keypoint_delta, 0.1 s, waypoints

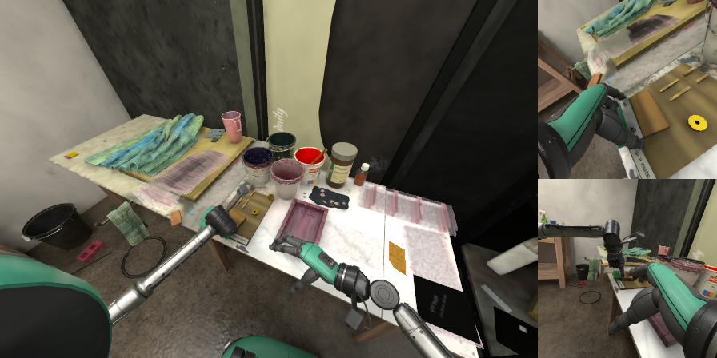R 21 502 191, -71 70 8, -41 -50 76, 96, tips 15 -12 123, 21 106 124, 4 106 125, -13 107 122, -28 104 102. L -180 566 372, 15 96 22, 82 0 -57, 62, tips 16 5 125, 15 -98 126, 6 -45 62, -10 -43 56, -22 -42 51. Base. Camera 595, -3 69 73, 100 4 0

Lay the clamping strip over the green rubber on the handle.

R499499501502500497502502498t500500500r500500500 L500494499504500499496500505t500502500i500497499m500501501r500501501l500500500 B500501500
